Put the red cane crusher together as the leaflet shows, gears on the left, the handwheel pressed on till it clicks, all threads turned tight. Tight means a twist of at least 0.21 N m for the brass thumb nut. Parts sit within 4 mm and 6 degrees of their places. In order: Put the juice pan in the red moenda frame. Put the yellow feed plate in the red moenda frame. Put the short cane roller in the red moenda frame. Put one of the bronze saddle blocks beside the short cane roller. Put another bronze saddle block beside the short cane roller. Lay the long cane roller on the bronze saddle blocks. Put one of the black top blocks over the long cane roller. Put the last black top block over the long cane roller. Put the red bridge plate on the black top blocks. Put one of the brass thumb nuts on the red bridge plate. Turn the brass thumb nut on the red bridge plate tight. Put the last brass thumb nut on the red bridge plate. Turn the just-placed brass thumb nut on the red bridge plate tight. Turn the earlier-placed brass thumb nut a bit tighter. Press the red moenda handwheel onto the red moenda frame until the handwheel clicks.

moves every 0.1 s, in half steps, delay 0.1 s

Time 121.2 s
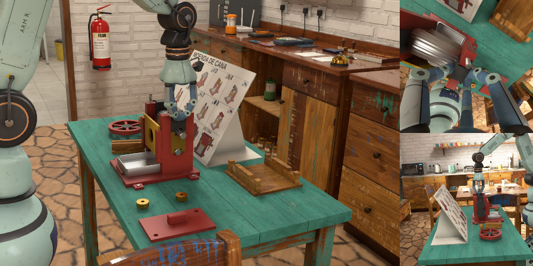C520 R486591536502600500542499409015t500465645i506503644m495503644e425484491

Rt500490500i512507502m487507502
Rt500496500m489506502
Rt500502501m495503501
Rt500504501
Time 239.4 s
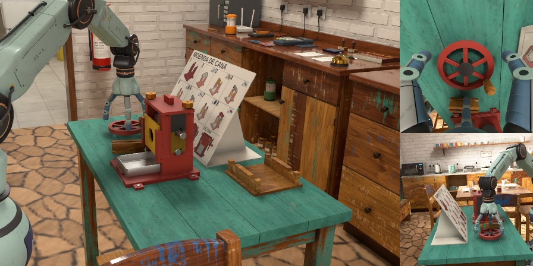C520 R437624622500600500596500472140t500422646i568539646m432539646e417525546

R500520500
R500514500
R500508500
hold
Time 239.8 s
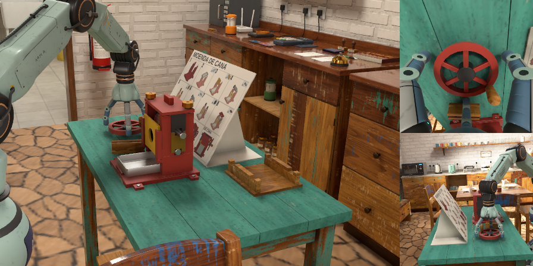C520 R437628622500600500596500472140t500422646i568539646m432539646e417526547

hold
Rt500506500i495497500m505497500
hold
Rt500505500i495498500m504497500
Rt500502500i495498500m504497500
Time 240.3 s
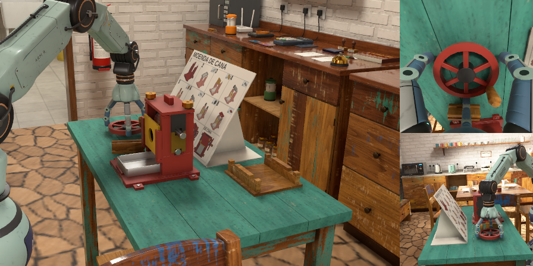C520 R437628622500600500596500472125t500429646i560535646m439535647e417527547

Rt500502500i495497500m504497500
Rt500502500i495497500m504498500
Rt500503500i495497500m500501500
Rt500503500i500500501m500501500
Rt500500501i498499501m502499501
Rt500516502i476486501m525485501
Rt500535499i453473492m547473494
Rt500549493i440466480m560465482
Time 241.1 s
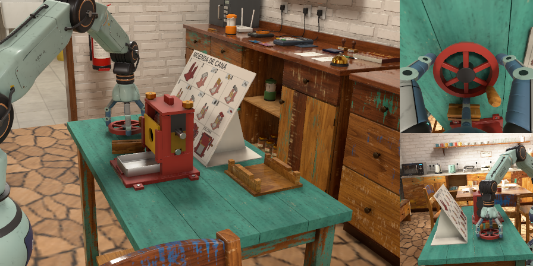C520 R437628622500600500596500472118t500432647i557533647m442534647e417527547

hold
Ri441467481
hold
Ri442466481
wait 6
R502474494
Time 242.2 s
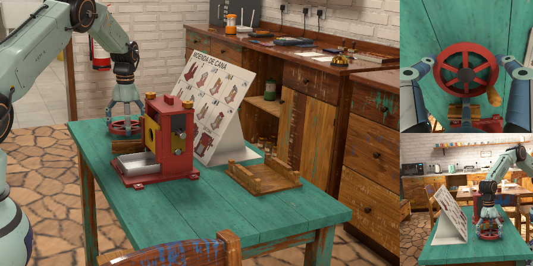C520 R436628622500600500596500471116t500434647i556533647m442533647e417527547

R506444487
R515420475
R524410462
R527410450498500499500
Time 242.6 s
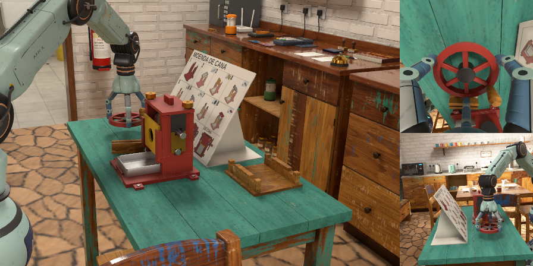C520 R438618619500600500596500472115t500434647i556533647m442533647e417520542

R528410448
R530412449
R531412447500502500500
R531410445505506504500
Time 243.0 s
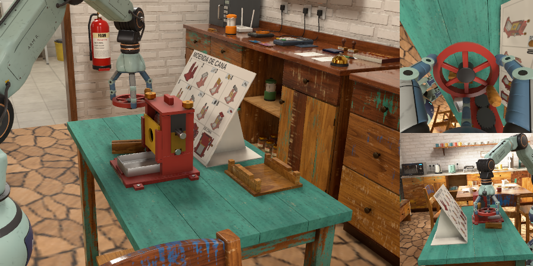C520 R445596607500600500596500471115t500434647i556533647m442533647e418505527

R532408443515510507500
R532412443521514511500
R532412443527518515500
R532412441530520518500
